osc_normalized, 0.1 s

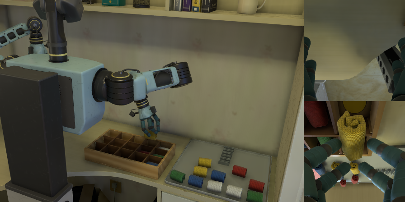R 443 -209 129, 0 -42 -91, 100 0 0, 32, tips 19 -24 130, 19 24 130, -19 14 128, -19 -13 128. L 311 342 394, 0 0 -100, 0 -100 0, 112, tips 19 66 131, 19 -66 131, -19 -66 131, -19 66 131. Base. Camera -772 -703 808, 86 36 -37, 40 -92 3

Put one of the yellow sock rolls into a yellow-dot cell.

[0.006, 0.002, -0.056, 0.000, 0.000, 0.000, 0.69, 0.000, 0.000, 0.000, 0.000, 0.000, 0.000, 0.000, 0.000, 0.000, 0.000, 0.000, 0.000, 0.000, 0.000, 0.000, 0.000, 0.000, 0.000, -1.00, 0.000, 0.000, 0.000, 0.000, 0.000, 0.000, 0.000, 0.000, 0.000, 0.000, 0.000, 0.000, 0.000, 0.000, 0.000]
